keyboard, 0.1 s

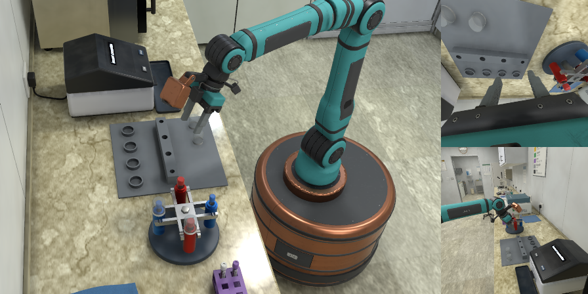R 0 1056 1160, -35 90 -25, 58 0 -81, 54. Camera 1225, 5 70 71, 100 -8 0

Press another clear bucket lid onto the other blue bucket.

> d5 f13 w19 e1
